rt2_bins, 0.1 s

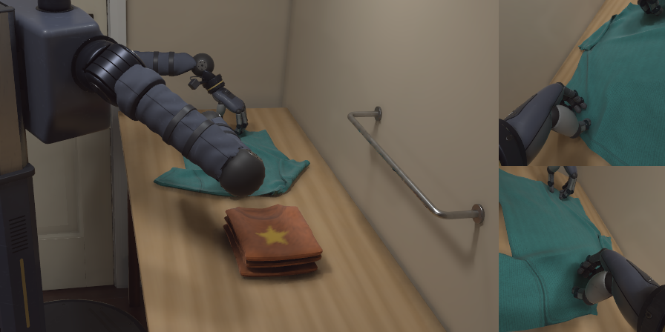R 416 -203 22, 1 0 -100, 98 17 1, 27, tips 15 26 124, 21 68 125, 4 67 125, -13 68 122, -28 70 109. L 624 39 16, 1 -3 -100, -47 88 -3, 20, tips 15 -30 124, 21 -65 126, 4 -64 125, -13 -59 122, -28 -61 109. Camera -617 -1355 864, 62 64 -46, 75 -66 7

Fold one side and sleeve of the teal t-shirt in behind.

0 128 128 126 128 128 128 183 128 128 128 128 128 128 128 128 128 128 128 128 128 128 128 128 128 128 128 128 128 200 128 128 128 128 128 128 128 128 128 128 128 128 128 128 128
